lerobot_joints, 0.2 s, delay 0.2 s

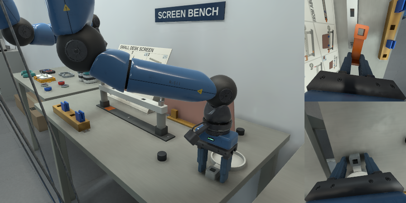R joints 58 -3 80 0 -77 -42, 252 -487 15, 0 0 -100, 27 96 0, 53. L joints -8 18 83 0 -102 68, 543 149 182, 0 -1 -100, -87 50 0, 25. Torso joints 845. Base. Camera -247 -577 387, 83 45 -33, 47 -88 -2
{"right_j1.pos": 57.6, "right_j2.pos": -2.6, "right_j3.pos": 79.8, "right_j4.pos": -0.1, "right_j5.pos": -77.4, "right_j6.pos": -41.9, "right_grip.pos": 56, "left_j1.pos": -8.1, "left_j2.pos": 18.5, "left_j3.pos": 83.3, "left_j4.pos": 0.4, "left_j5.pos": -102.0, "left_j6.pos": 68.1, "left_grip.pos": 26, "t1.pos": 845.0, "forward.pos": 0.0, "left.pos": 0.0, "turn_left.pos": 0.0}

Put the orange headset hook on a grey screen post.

{"right_j1.pos": 57.6, "right_j2.pos": -2.6, "right_j3.pos": 79.8, "right_j4.pos": -0.1, "right_j5.pos": -77.3, "right_j6.pos": -42.0, "right_grip.pos": 56, "left_j1.pos": -3.3, "left_j2.pos": 21.8, "left_j3.pos": 76.2, "left_j4.pos": 0.1, "left_j5.pos": -98.0, "left_j6.pos": 72.7, "left_grip.pos": 0, "t1.pos": 845.0, "forward.pos": 0.1, "left.pos": -0.1, "turn_left.pos": 0.0}
